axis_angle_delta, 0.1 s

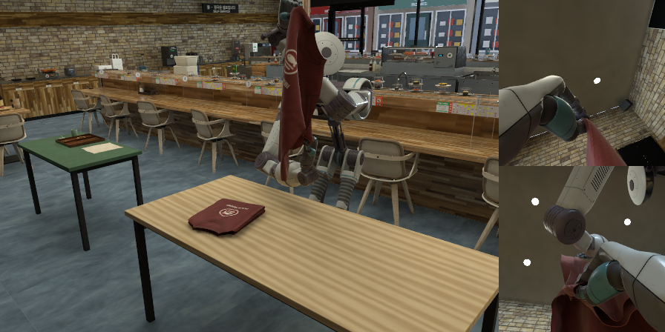R 671 211 436, 78 21 59, -58 -15 80, 0, tips 22 47 154, 30 63 155, 4 57 153. L 708 185 1007, 49 87 1, -1 1 -100, 0, tips 20 -47 153, 30 -64 155, 8 -55 151. Base. Camera 2315 1165 909, -75 -59 -30, -61 79 -4

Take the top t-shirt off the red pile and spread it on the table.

right position: -1.5 -1.7 0.3; rotation: -0.23 0.68 0.70 2.9; thumb: 0.5 3.8 -1.8; index: -0.2 -2.7 -1.3; middle: 0.2 -0.9 -0.5
left position: 0.1 0.3 -0.7; rotation: -0.02 -0.07 -1.00 0.7; gripper: 0.1; thumb: 0.6 -3.6 -1.6; index: -0.2 2.8 -1.3; middle: -0.1 0.4 -0.3
base: 0.0 0.0 0.0
